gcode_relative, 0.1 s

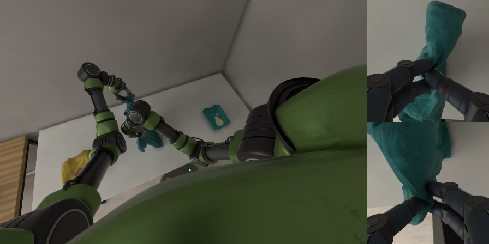R 393 113 338, 3 0 -100, 1 -100 0, 0, tips 0 -6 146, 12 6 148, -12 5 146. L 661 130 355, 0 0 -100, -2 -100 0, 0, tips 0 6 145, 12 -6 148, -12 -2 145. Base. Camera 91 -23 989, 39 -17 -90, -39 -92 0

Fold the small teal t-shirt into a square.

T1 G91 G1 X0.1 Y0.4 Z9.3
T2 G91 G1 X0.1 Y0.5 Z9.2
